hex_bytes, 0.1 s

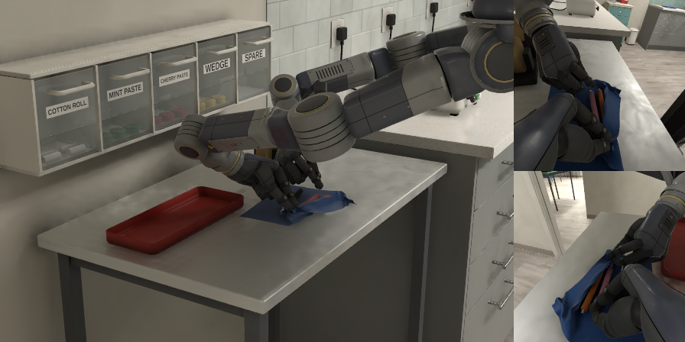R 125 551 1585, 54 80 -27, -50 4 -86, 0, tips 11 40 123, 20 48 125, 6 44 70, -10 41 62, -21 39 56. L 62 553 1473, 60 74 -31, -41 -4 -91, 0, tips 14 -38 126, 23 -48 125, 8 -49 126, -10 -43 56, -22 -42 51. Base. Camera 1443, 0 31 95, 100 1 0

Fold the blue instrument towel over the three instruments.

800800800800800800FFF7EC8017F9813809800800800800800800800800800800800800800800800800FFF800800800800800800800800800800800800800800800800800800
